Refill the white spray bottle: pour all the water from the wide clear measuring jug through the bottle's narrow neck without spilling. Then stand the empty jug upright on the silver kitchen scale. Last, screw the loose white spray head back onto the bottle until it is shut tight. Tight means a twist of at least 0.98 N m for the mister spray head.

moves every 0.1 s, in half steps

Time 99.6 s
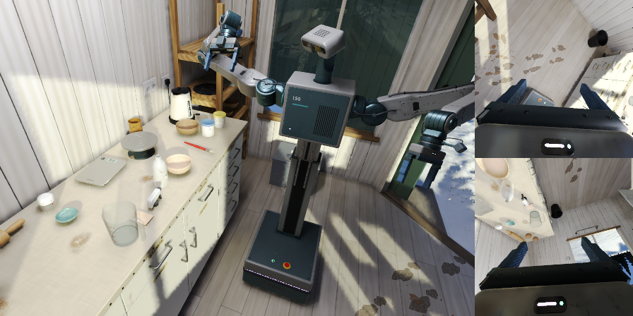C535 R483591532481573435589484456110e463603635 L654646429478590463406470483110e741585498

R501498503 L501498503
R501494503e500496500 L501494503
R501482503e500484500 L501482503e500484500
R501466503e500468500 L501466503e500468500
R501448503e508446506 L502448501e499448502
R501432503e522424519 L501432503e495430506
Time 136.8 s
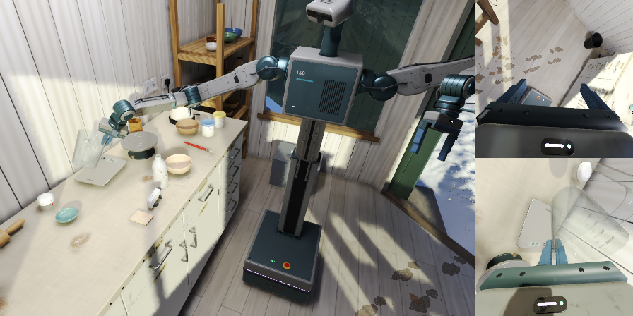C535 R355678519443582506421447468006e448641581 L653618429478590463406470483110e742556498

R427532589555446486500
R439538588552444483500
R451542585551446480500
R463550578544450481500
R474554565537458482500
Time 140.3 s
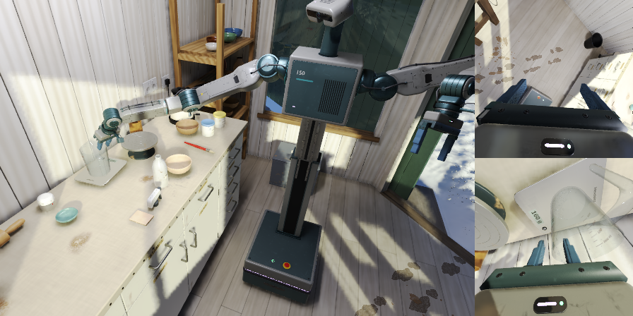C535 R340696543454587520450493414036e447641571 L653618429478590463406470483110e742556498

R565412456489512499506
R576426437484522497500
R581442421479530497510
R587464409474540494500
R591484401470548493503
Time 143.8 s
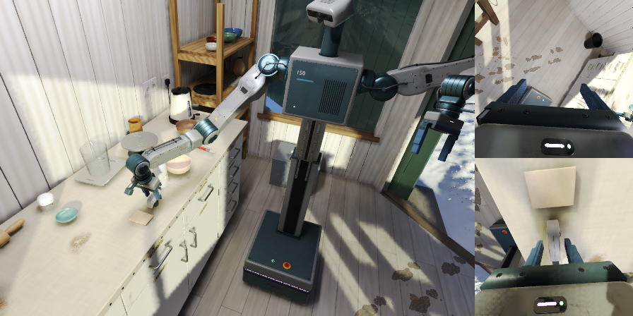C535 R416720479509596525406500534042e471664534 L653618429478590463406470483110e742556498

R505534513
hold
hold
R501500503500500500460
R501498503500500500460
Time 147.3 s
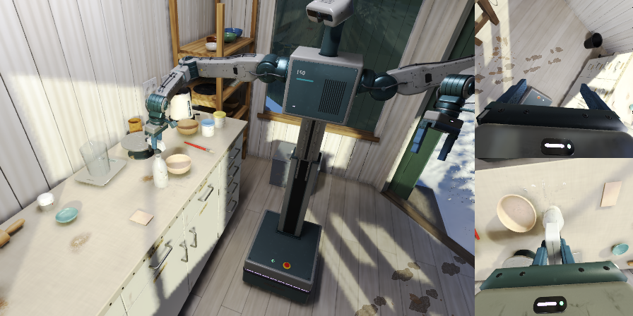C535 R415677517487599504465499406023e443611602 L654618430478590463406470483110e742556498

hold
hold
hold
R500508504500500500500
R498520504501500498500
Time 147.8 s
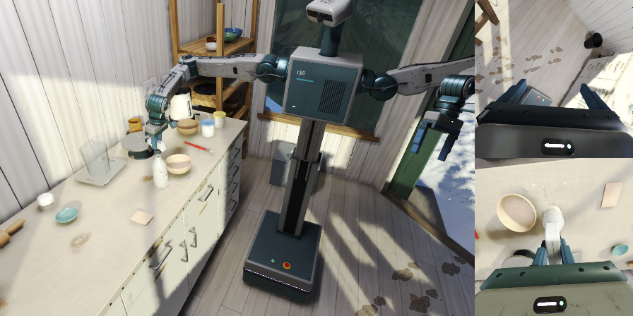C535 R415678517487599504466499406023e443610602 L653618429478590463406470483110e742556498

R498526504
R499524502
R501518503
R503514504
hold
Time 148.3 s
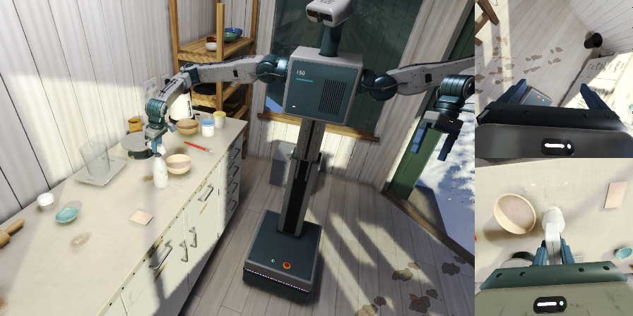C535 R414682517488599505466500406023e445620602 L653618429478590463406470483110e741556498

R503504504
R501504503
hold
hold
hold
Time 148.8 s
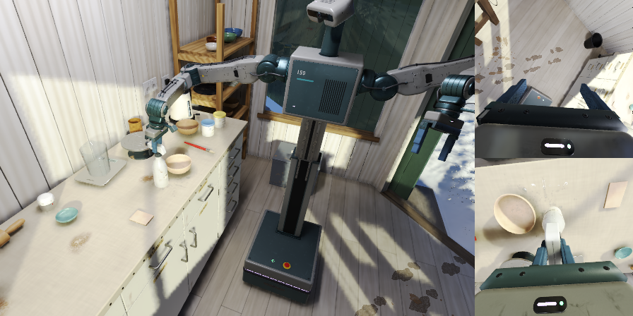C535 R415682517487599505466500406023e445621602 L654618429478590463406470483110e742556498

R501508503
R501512503500502500500
R500512504500518500500
R500514504500538500500
R500514504498554499500
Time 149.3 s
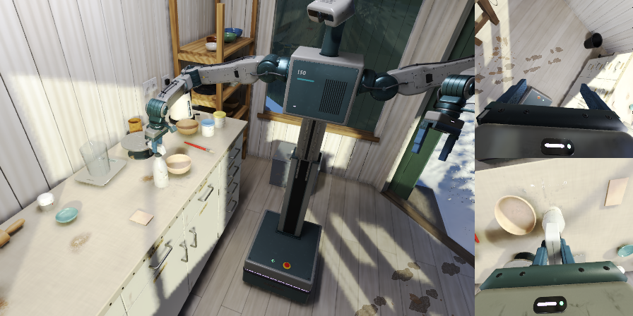C535 R415682518488599506459500409023e446624601 L654618430477590463406469483110e741556498

R501514503498562499500
R499514502498566499500
R500514500500566500500
R500514500500566500500
R499514502499566502500
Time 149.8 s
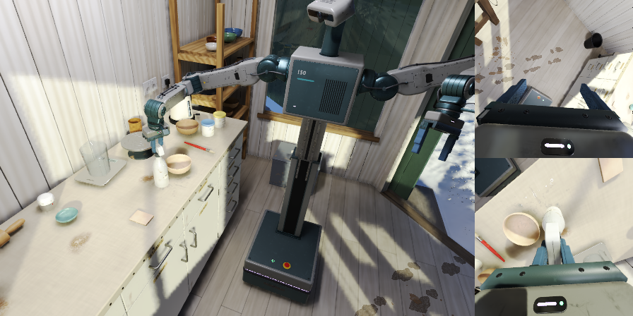C535 R415682518491599511426501433023e447631598 L654618430477590463406469483110e741556498

R499514502499566502500
R498514504499566502500
R498514504500566500500
R496514503500566500500
R496514503500566500500
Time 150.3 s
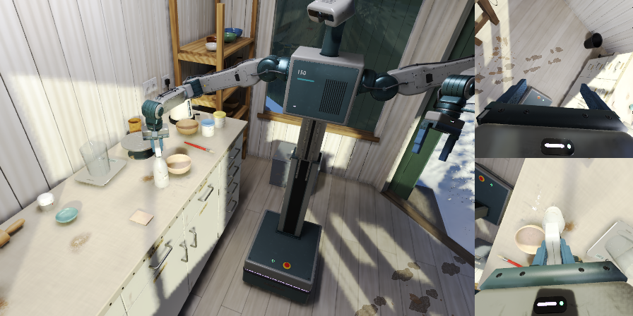C535 R416683518496599513406500466023e448635595 L654618430477590463406469483110e741556498

R496514503500566500500
R496514503500568500500
R498514504500568500500
R498514504500566500500
R498514504500566500500
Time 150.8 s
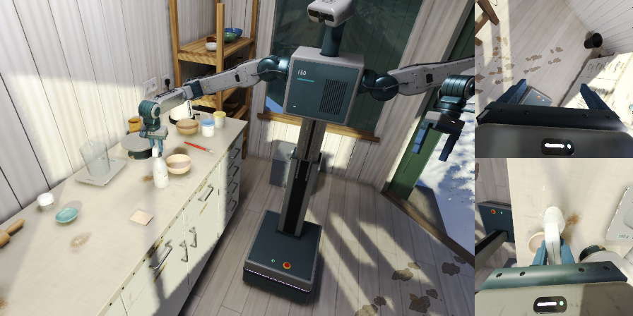C535 R416683518502599513401500514023e448637594 L654618429477590463406469483110e741556498

R498514504500566500500
R498514504500566500500
R498514504500566500500
R498514504500566500500
R498514504500566500500
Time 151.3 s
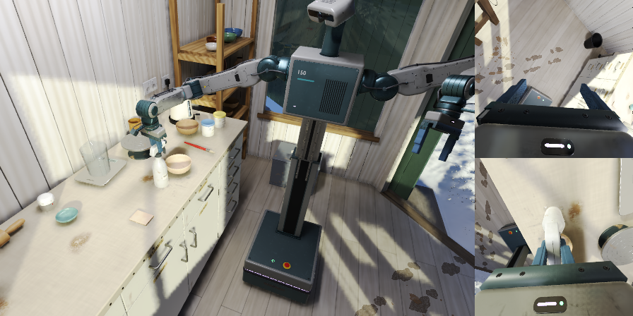C535 R416683518508599511416500554023e448636594 L654618429477590463406469483110e741556498

R498514504500566500500
R498514504500566500500
R499514502500568500500
R499514502500568500500
R499514502500566500500
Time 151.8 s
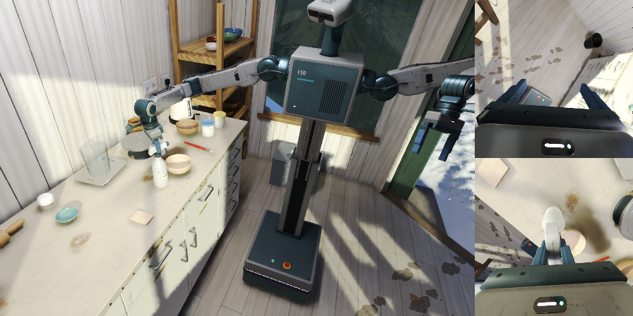C535 R416683517512599508443500582023e447633596 L654618429477590463406469483110e741556498

R499514502500566500500
R499514502500566500500
R499514502500566500500
R499514502500566500500
R499514502500566500500
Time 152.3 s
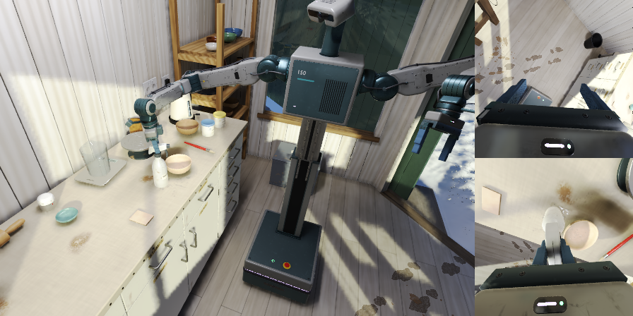C535 R416683517514599501488500599023e446628598 L654618429477590463406469483110e741556498

R499514502500564500500
R498514504500548500500
hold
hold
hold
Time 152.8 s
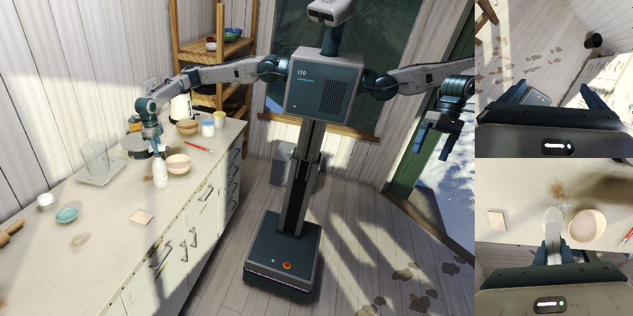C535 R416683517514599498516500599023e445623601 L654618430477590463406469483110e741556498

hold
hold
R500494500
R498474495496500498500
R496458471488496497500
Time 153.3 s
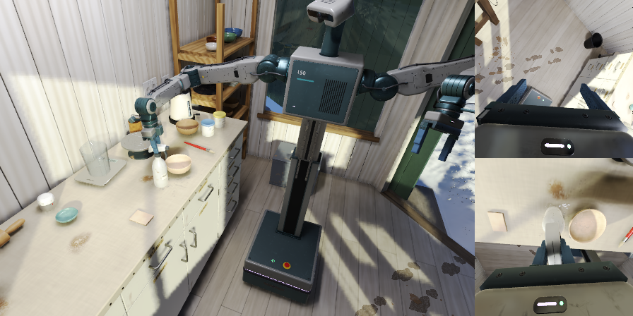C535 R416683517514599497517500599023e445622601 L654618429478590463406470483110e741556498

R493446444481490493500
R500444416473486492500
R507446395469482490500
R514450376468478489500
R522454364467474491500
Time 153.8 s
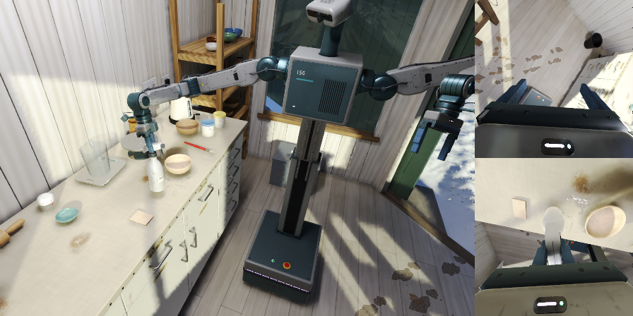C535 R415673502520596483509516598023e446635589 L653618430478590463406470483110e742556498

R527466358470472493500
R533476359474470494500
R537496365478470496500
R540512368480470500500
R546532374484470501500
